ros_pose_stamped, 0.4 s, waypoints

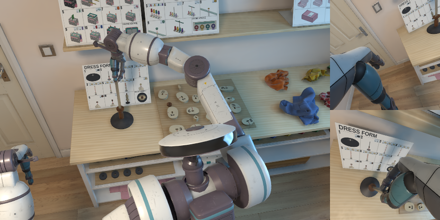R 882 95 1157, -35 29 -89, 70 -56 -45, 3, tips 19 42 152, 30 68 155, 6 64 153. L 503 597 1106, 0 0 -100, -100 0 0, 119, tips 22 14 152, 30 -130 154, 6 -130 154. Base. Camera -305 301 2150, 63 -27 -73, -38 -92 1
right_pose: {position: {x: 0.8818, y: 0.0949, z: 1.1573}, orientation: {x: -0.876, y: -0.421, z: 0.098, w: 0.212}}
right_gripper: {position: 0.0034}
right_thumb: {thumb_x: 0.0189, thumb_y: 0.0421, thumb_z: 0.1523}
right_index: {index_x: 0.0300, index_y: 0.0677, index_z: 0.1546}
right_middle: {middle_x: 0.0058, middle_y: 0.0640, middle_z: 0.1526}
left_pose: {position: {x: 0.5030, y: 0.5968, z: 1.1059}, orientation: {x: 0.707, y: -0.708, z: 0.002, w: 0.001}}
left_gripper: {position: 0.1190}
left_thumb: {thumb_x: 0.0215, thumb_y: 0.0137, thumb_z: 0.1519}
left_index: {index_x: 0.0299, index_y: -0.1297, index_z: 0.1536}
left_middle: {middle_x: 0.0058, middle_y: -0.1302, middle_z: 0.1545}
base: {forward: 0.0000, left: 0.0000, turn_left: 0.000}

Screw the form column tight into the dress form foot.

right_pose: {position: {x: 0.8769, y: 0.0961, z: 1.1569}, orientation: {x: -0.972, y: -0.025, z: 0.007, w: 0.234}}
right_gripper: {position: 0.0000}
right_thumb: {thumb_x: 0.0220, thumb_y: 0.0488, thumb_z: 0.1504}
right_index: {index_x: 0.0292, index_y: 0.0626, index_z: 0.1524}
right_middle: {middle_x: 0.0058, middle_y: 0.0661, middle_z: 0.1535}
left_pose: {position: {x: 0.5029, y: 0.5968, z: 1.1058}, orientation: {x: 0.707, y: -0.708, z: 0.001, w: 0.000}}
base: {forward: -0.0001, left: 0.0000, turn_left: 0.000}
